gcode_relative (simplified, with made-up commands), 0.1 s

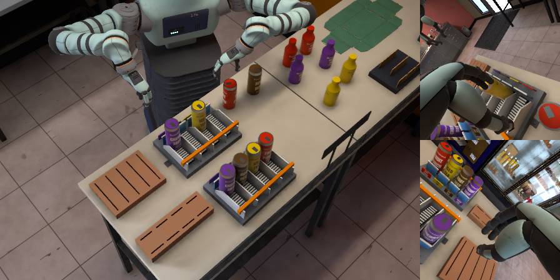R 547 -258 306, 0 0 -100, 93 36 0, 17, tips 10 25 104, 18 54 106, 3 55 105. L 466 57 245, 0 -1 -100, -8 100 -1, 64, tips 13 -1 105, 20 -77 105, 5 -78 105. Base. Camera 1551 -360 1511, -54 18 -82, 31 95 0

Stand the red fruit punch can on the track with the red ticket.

T1 G91 G1 X0.4 Y0.1 Z-0.2 A0.0 B0.0 C0.0 S16.8
T2 G91 G1 X0.4 Y0.0 Z-0.2 A0.0 B0.0 C0.0 S63.4
M100 (base) -9.5 4.1 2.0
